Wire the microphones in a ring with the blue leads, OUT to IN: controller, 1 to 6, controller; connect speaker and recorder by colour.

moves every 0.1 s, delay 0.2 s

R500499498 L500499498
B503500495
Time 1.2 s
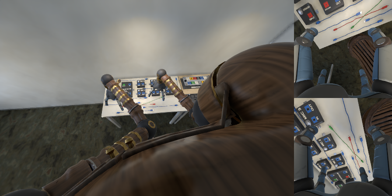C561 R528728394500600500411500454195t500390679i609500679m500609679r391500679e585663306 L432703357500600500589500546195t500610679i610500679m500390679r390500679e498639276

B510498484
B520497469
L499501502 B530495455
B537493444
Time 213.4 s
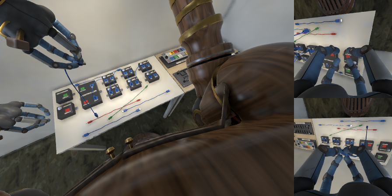C561 R431566328527595513408522531019t500482677i519497677m497520677r485500675e508502360 L353637291531594514470524408035t500528679i528500679m500473679r472500679e338579178

R459533495503502496500e451523481
R473533497503501496500e461525486
R486533499503501496500e470524490
R497533501503500496500e479520494
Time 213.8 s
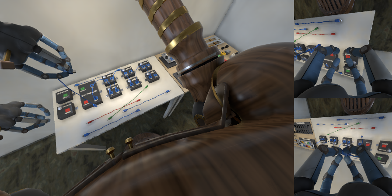C561 R414576326533593515410527534019t500482677i519497677m497520677r485500675e487511353 L353638291531594514470524408035t500528679i528500679m500473679r472500679e338579178

R505532502503500495500e486518497
R512530505503500495500
R519527508503500496500
R528523511502500496500
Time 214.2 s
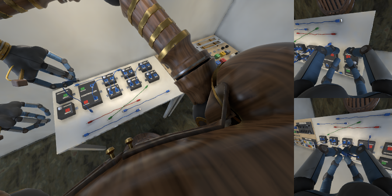C561 R409593327542589519413533537019t500482677i519497677m497520677r485500675e477520350 L353637292531594514470524408035t500528679i528500679m500473679r472500679e338579178

R536520515502500496500e516504516
R541518518502500497500e521501518
R543517519501500497500e525501519
R544518519501500497500e526503519
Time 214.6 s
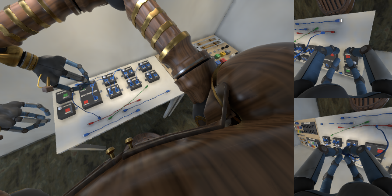C561 R421604332548585522416538538019t500482677i519497677m497520677r485500675e482523356 L353637292531594514470524408035t500528679i528500679m500473679r472500679e339579178

R543519519501500497500e525505518
R542521519501500496500e523506516
R541523518502500496500e522507515
R540525517502500497500e520510514
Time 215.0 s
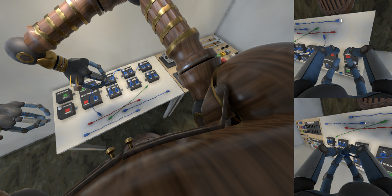C561 R439612341551582525417540539019t500482677i519497677m497520677r485500675e494523365 L353637291531594514470524408035t500528679i528500679m500473679r472500679e338579177

R539528517501500497500e519512514
R538531517501501496500e517514513
R535532516501500497500e514516511
R533535514501500497500e512519511
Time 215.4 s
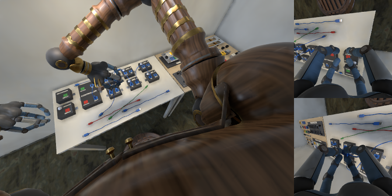C561 R457624349555579527419544539019t500482677i519497677m497520677r485500675e505527371 L353637291531594514470524408035t500528679i528500679m500473679r472500679e338579177

R532537513502500497500e509522510
R529539512502500497500e507523509
R528540512501500498500e507524508
R525542511501500498500e504527507
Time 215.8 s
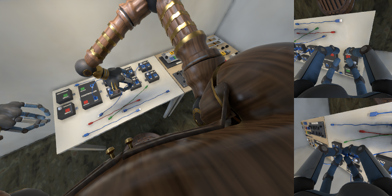C561 R471640356560575528422547541019t500482677i519497677m497520677r485500675e511534376 L353637291531594514470524408035t500528679i528500679m500473679r472500679e338579177

R523543510502500498500e501529506
R521543509502499498500e498530504
R520542508501499498500e499530503 L502499500
R519536507501500499500e502525503 L506501502499500502500
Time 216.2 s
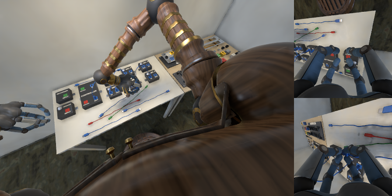C561 R482659362563572529424549542019t500482677i519497677m497520677r485500675e513546379 L352637291531594514470524408035t500528679i528500679m500473679r472500679e338579177

R518528507500500501500 L512503506498500505500
R516517506498500505500 L522507511496500509500
R513509504496500509500 L531511516494500513500e486484536
R507501503493500515500 L539513521493500517500e483479555
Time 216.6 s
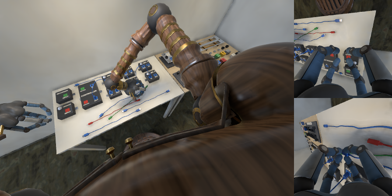C561 R490673365565570530425551543019t500482677i519497677m497520677r485500675e514556381 L354638292529595513469523407035t500528679i528500679m500473679r472500679e337578179

R503497501491500519500 L543515524492500519500e484490572
R501496500491500521500 L541515523492500517500e489498578
R500496499491500520500 L537514521493500516500
R499495498491500519500 L535514519493500515500
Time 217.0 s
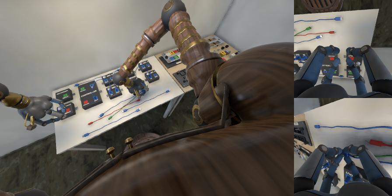C561 R493677366552582524418541539019t500482677i519497677m497520677r485500675e532553385 L367644300508600504466507406035t500528679i528500679m500473679r472500679e330572202

R499496498491500519500e557499497 L535514518493500514500
R499497498491500519500e556502494 L534513518494500514500
R499498499491500519500 L533513518494500514500
R499498498491500519500 L533513518494500514500
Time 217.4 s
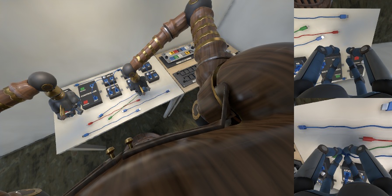C561 R491676365523597511408518535019t500482677i519497677m497520677r485500675e557550385 L383652310482598491468485407035t500528679i528500679m500473679r472500679e330570237

R499498498491500518500 L534514517493500514500e534505576
R499498498491500518500 L533514518493500514500
R497498498491500519500e550518482 L533515518494501514500
R497499498491500519500 L534516518494501514500
